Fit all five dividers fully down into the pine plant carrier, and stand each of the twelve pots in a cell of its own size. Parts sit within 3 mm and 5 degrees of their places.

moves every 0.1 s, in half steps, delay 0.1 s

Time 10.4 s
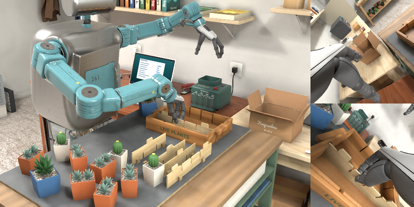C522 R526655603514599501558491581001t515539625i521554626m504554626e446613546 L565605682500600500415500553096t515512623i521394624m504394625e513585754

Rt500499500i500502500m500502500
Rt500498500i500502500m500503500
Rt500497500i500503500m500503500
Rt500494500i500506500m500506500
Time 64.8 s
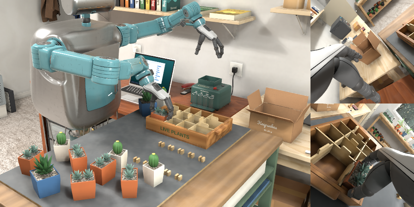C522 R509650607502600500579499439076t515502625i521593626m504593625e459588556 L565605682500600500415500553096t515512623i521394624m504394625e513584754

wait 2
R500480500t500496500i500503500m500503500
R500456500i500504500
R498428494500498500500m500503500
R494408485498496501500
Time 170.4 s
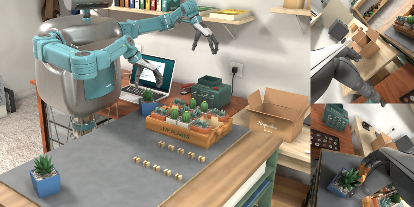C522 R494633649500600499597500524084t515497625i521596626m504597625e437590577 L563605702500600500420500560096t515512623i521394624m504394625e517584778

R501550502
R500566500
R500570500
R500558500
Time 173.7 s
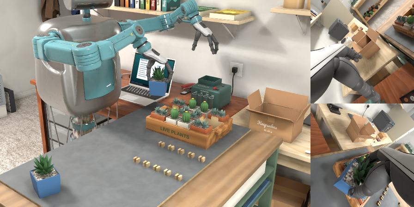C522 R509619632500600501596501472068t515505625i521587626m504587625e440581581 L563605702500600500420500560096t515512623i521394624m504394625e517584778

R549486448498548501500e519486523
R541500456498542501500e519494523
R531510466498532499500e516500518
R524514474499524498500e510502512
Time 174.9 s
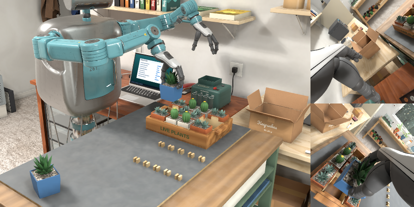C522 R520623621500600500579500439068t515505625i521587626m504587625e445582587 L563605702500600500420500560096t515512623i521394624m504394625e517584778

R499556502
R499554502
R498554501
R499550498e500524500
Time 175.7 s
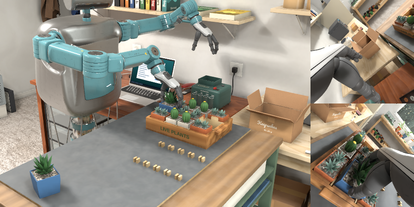C522 R519644621500600499579499439068t515505625i521587626m504587625e445592587 L563605702500600500420500560096t515512623i521394624m504394625e517584778

hold
hold
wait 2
Rt500510500i500494500m500496500
R499498498t500503500i500498500m500499500
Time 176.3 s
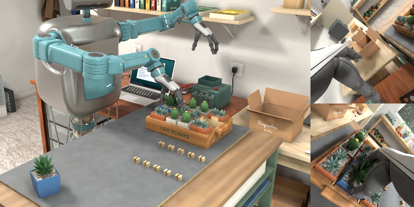C522 R519646621500600499579499439068t515505625i521587626m504587625e445593587 L563605702500600500420500560096t515512623i521394624m504394625e517584778

Rt500499500i500501500m500501500
Rt500499500i500501500m500501500
Rt500498500i500502500m500502500
R500500500i500504500m500504500
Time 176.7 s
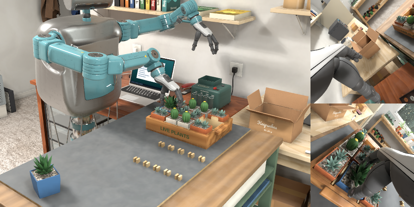C522 R519646621500600499579499439070t515503625i521588626m504589626e445593587 L563605702500600500420500560096t515512623i521394624m504394625e517584778

Rt500498500i500504500
hold
Rm500502500
R500496500m501502500
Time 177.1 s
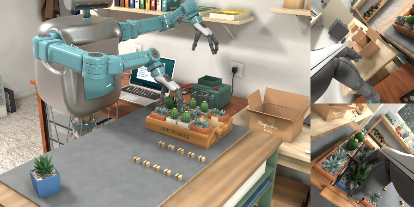C522 R519646621500600499579499439076t515501625i521592626m504592626e445593587 L563605702500600500420500560096t515512623i521394624m504394625e517584778

R500494500
R500494500
hold
hold
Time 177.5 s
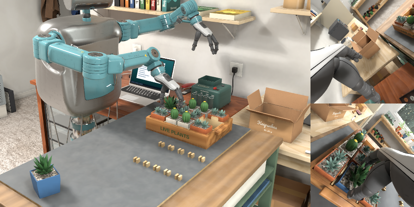C522 R519645621500600499579499439077t515501625i521592626m505593626e445593587 L563605702500600500420500560096t515512623i521394624m504394625e517584778

hold
R500478500t500496500i500504500m500503500
R500452500
R497424497
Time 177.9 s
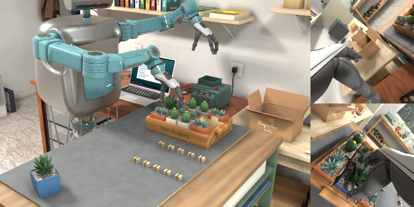C522 R519640621500600499579499439083t515498625i521595626m505596626e445590587 L563605702500600500420500560096t515512623i521394624m504394625e517584778

R490404488500502500500e493446490
R477390471e479438477
R463386455500504500500e465440467
R446400432500506500500e446452451
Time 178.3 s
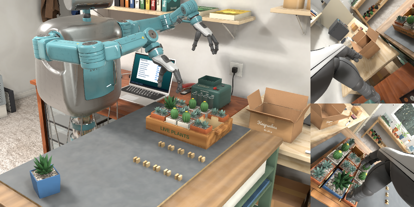C522 R515618615500600499578499438084t515497625i521596626m505596626e441579582 L563605702500600500420500560096t515512623i521394624m504394625e517584778

R434422418500506500500e428466440
R423446404500506500500e414478436
R417464397501508502500
R415484396501508502500
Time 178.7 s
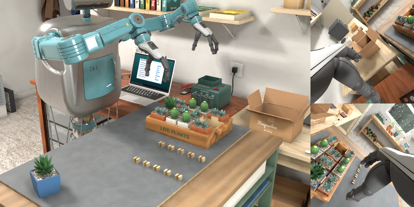C522 R499605596500600499575499434084t515497625i521596626m505596626e423574569 L563605702500600500420500560096t515512623i521394624m504394625e517584778

R417494395500508500500
R416504394500508500500
R414510394501508502500e386518467
R414516394501510502500e385516478
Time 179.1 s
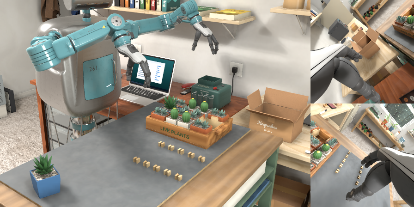C522 R481605574500600499571499430084t515497625i521596626m505596626e400578560 L563605702500600500420500560096t515512623i521394624m504394625e517584778

R417522395500510500500e386516488
R417526395500508500500
R417528395500508500500
R417532395500508500500
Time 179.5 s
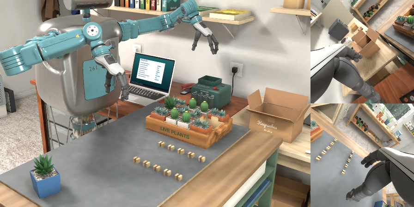C522 R463610552501600500567499425084t515497625i521596626m505596626e376582559 L563605702500600500420500560096t515512623i521394624m504394625e517584778

R417534397500508500500
R418536399500508500500
R417538397500508500500
R417540397500508500500
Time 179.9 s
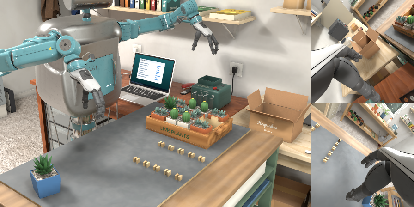C522 R445618530501600500562500422084t515497625i521596626m505596626e359585563 L563605702500600500420500560096t515512623i521394624m504394625e517584778

R418542399500508500500
R420542401498508501500
R423542402498508501500
R429540410500508500500
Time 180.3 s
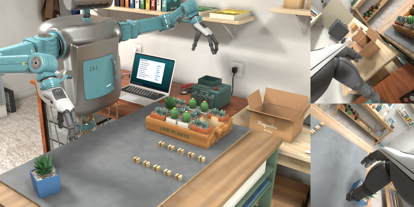C522 R428627509501600500558500418084t515497625i521596626m505596626e352586567 L563605702500600500420500560096t515512623i521394624m504394625e517584778

R437534423500506500500
R451526441498504501500
R467518460
R484508480500502500500
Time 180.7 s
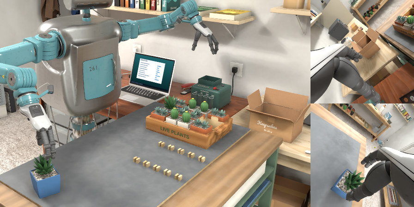C522 R417633496500600500555500417084t515497625i521596626m505596626e351587567 L563605702500600500420500560096t515512623i521394624m504394625e517584778

hold
hold
hold
hold
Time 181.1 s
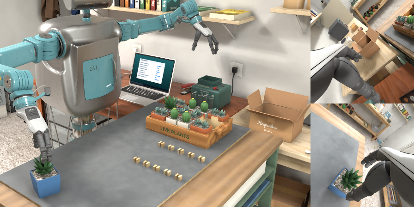C522 R416633496501600500555500416084t515497625i521596626m505596626e352587567 L563605702500600500420500560096t515512623i521394624m504394625e517584778

R504526499
R503552497498500501500
R503568497
R500568500
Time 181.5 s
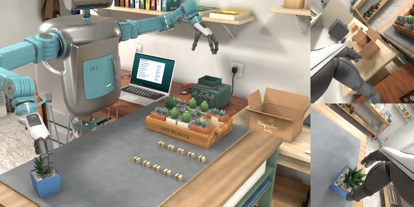C522 R417642495500600500555500416084t515497625i521596626m505596626e352589566 L563605702500600500420500560096t515512623i521394624m504394625e517584778

R500556500
R500540500
R502520499
hold
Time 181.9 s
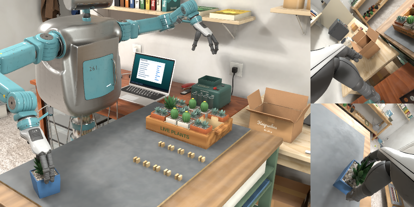C522 R417651495500600499555499416084t515497625i521596626m505596626e353590566 L563605702500600500420500560096t515512623i521394624m504394625e517584778

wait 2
Rt500504500i500496500m500495500
hold
Rt500504500i500496500m500495500
Rt500504500i500496500m500495500
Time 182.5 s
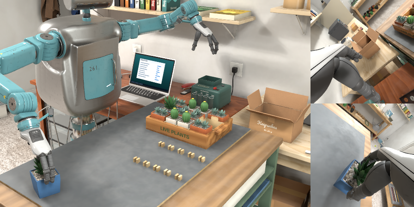C522 R417651495500600499555499416077t515501625i521593626m505592626e353590566 L563605702500600500420500560096t515512623i521394624m504394625e517584778

Rt500504500i500496500m500495500
Rt500504500i500496500m500495500
Rt500499500i500496500m499500500
Ri500496500
Rt500505500i500499500m500498499
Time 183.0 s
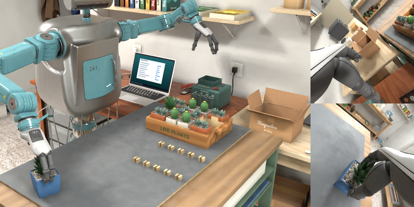C522 R417651495500600499555499416071t515502625i521588626m504588626e353590566 L563605702500600500420500560096t515512623i521394624m504394625e517584778

Rt500511500i500496500m500496499
Rt500515500i500494500m500495500
Ri500493500
R500494500t500514500i500492500m500494500
R500482500
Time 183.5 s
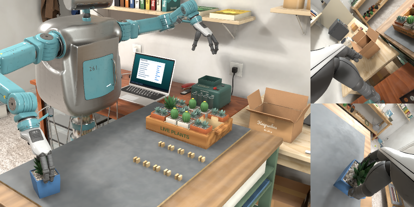C522 R417651495500600500555500416068t515505625i521587626m504587626e353590566 L563605702500600500420500560096t515512623i521394624m504394625e517584778

R502462501
R505444503500502500500
R522426512500506500500
R545412526500510500500
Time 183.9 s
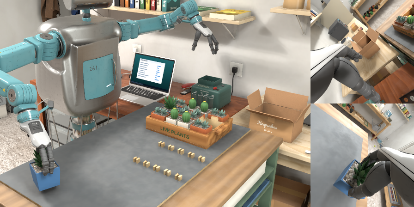C522 R419640496500600500553500415068t515505625i521587626m504587626e353589566 L563605702500600500420500560096t515512623i521394624m504394625e517584778

R572412539500516500500
R590422548501522502500
R600440556501524502500
R606454560500526500500
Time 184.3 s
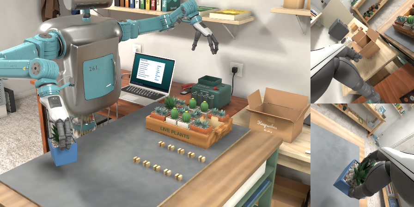C522 R436624506499600500541500409068t515505625i521587626m504587626e363588562 L563605702500600500420500560096t515512623i521394624m504394625e517584778

R603466557500524500500e585492479
R591476552500522500500
R573486541500518500500
R550494529500512500500
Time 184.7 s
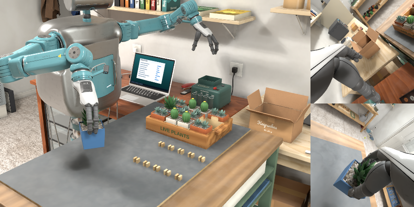C522 R456619516499600500525500403068t515505625i521587626m504587626e380587558 L563605702500600500420500560096t515512623i521394624m504394625e517585778

R528496517500508500500t502514500i499492500
R512498507
hold
hold
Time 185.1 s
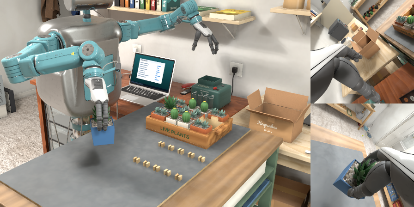C522 R460619518499600499522500402067t516505625i521587626m504587626e384587558 L563605702500600500420500560096t515512623i521394624m504394625e517585778

hold
B500500503
Rt499514500 B500500511
B500500524
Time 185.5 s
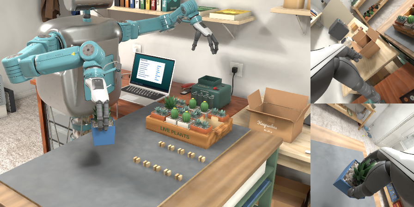C522 R462619519499600500523500403067t516505625i521587626m504587626e386587558 L563605704500600500419500559096t515512623i521394624m504394625e516585780

B500500536
B500500547
B500500557
B499500565
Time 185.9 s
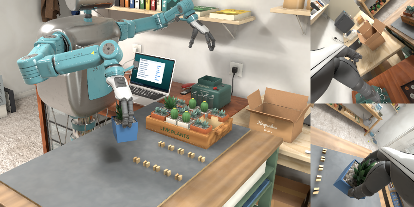C522 R485619528499600500536500407067t516505625i521587626m504587626e404587556 L560605724500600500412500548096t515512623i521394624m504394625e503585793

B499500571
B500500574
B500500576
B500500576
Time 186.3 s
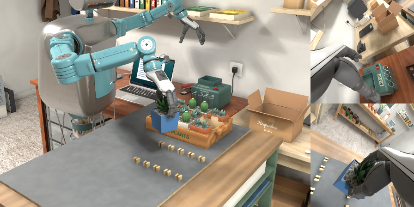C522 R519619549499600499556500417067t516505625i521587626m504587626e434587558 L549605757500600500404500527096t515512623i521394624m504394625e478585812

R498498501 B500500574
B500500570
B499500563
B499500554
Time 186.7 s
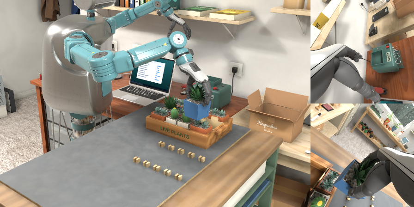C522 R547619575500600499572500431067t516505625i521587626m504587626e462587567 L532605785500600500400500506096t515512623i521394624m504394625e451585824

B500500545
B500500534
B500500522
hold
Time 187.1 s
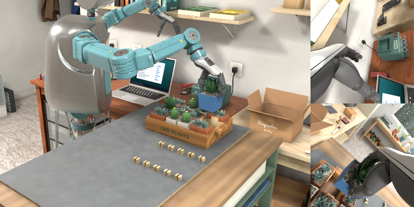C522 R559619591500600499579500439067t516505625i521587626m504587626e475587573 L521605798500600500400500495096t515512623i521394624m504394625e437585828

hold
hold
hold
hold
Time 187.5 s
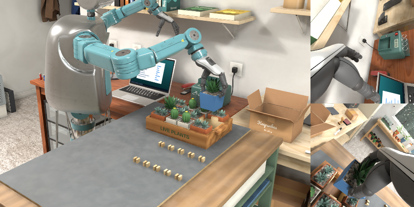C522 R559619591500600499579500439067t516505625i521587626m504587626e475587573 L521605798500600500400500495096t515512623i521394624m504394625e437585828

R500524500498498501500
R499548498
R499562498498498501500
R500558500
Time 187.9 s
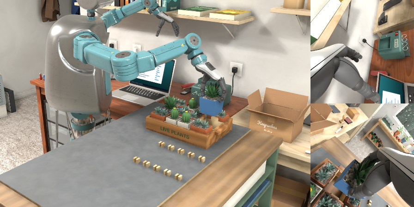C522 R559627591499600498580499440067t516505625i521587626m504587626e474590573 L521605798500600500400500495096t515512623i521394624m504394625e437585828

R499556502
R498554501
R500552500
R500546500
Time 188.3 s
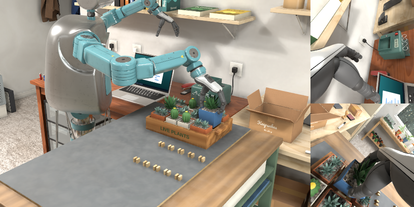C522 R559639591500600498580499440067t516505625i521587626m504587626e473594572 L521605798500600500400500495096t515512623i521394624m504394625e437585828

R500538500t499514500i501492500
R500530500
R500516500
hold
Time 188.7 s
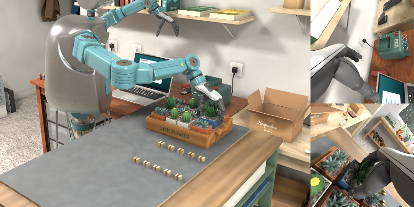C522 R559646591499600498580499440067t515505625i522587626m504587626e473597573 L521605798500600500400500495096t515512623i521394624m504394625e437585828

hold
Rt500510500i500494500m500495499
Rt500504500i500498500m500498500
Rt500499500i500501500m500501500
Rt500499500i500502500
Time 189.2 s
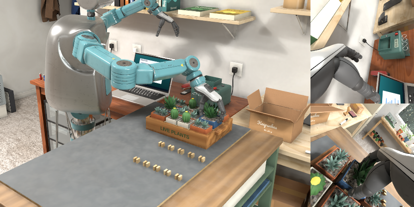C522 R559646591500600498580499440069t515504625i522587626m504588626e473597573 L521605798500600500400500495096t515512623i521394624m504394625e437585828

Rt500499500i500502500m500502500
R498500501t500497500i500504500m500505500
Rt500498500
Ri499503500
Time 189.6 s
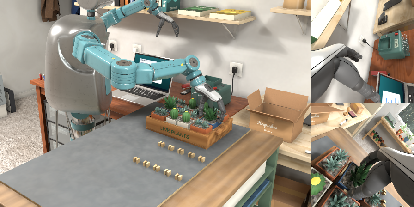C522 R558645591500600498580499440075t515502625i522591626m504591626e473596573 L521605798500600500400500495096t515512623i521394624m504394625e437585828

hold
R500496500
R500492500
hold
hold
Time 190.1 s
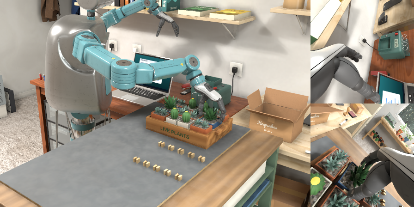C522 R558645591500600498580499440077t515501625i521593626m504593626e473596572 L521605798500600500400500495096t515512623i521394624m504394625e437585828

hold
R500480500t501493500i500506500m500506500
R500456500t501489499i500509500m500512500e501476498
R500430500t500490499
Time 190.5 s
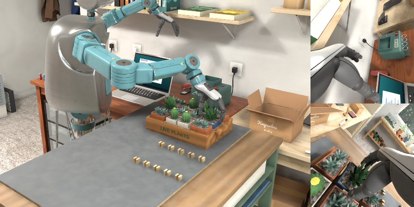C522 R558642591500600498580499440085t515497625i521597626m504596626e473594572 L521605798500600500400500495096t515512623i521394624m504394625e437585828

R497412503t500495499i500505499
R484404511
R469406522
R451424531
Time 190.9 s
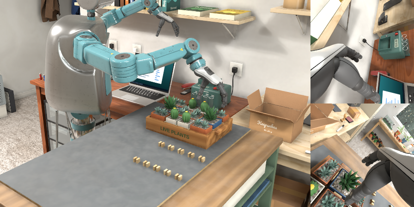C522 R556624593500600498580499440096t515490624i521604625m504605626e473588572 L521605798500600500400500495096t515512623i521394624m504394625e437585828

R442448536
R447472532
R462488526
R479496515
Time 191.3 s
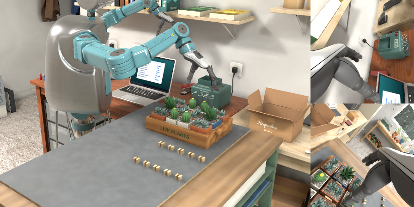C522 R545614599500600498580499440096t515490623i521604625m504605626e471586570 L521605798500600500400500495096t515512623i521394624m504394625e437585828

hold
hold
hold
hold
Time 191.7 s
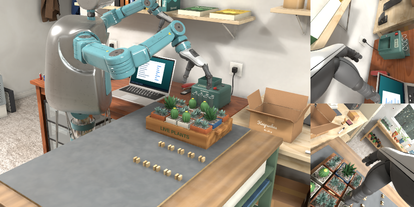C522 R544613601500600498580499440096t515490623i521604625m504605626e471586570 L521605798500600500400500495096t515512623i521394624m504394625e437585828

hold
hold
hold
hold
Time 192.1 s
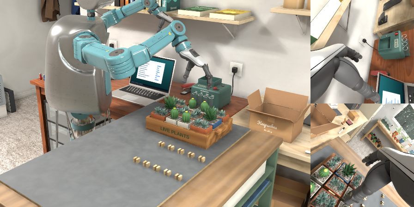C522 R544614601500600498580499440096t515490623i521604625m504605626e471586570 L521605798500600500400500495096t515512623i521394624m504394625e437585828

hold
hold
hold
hold
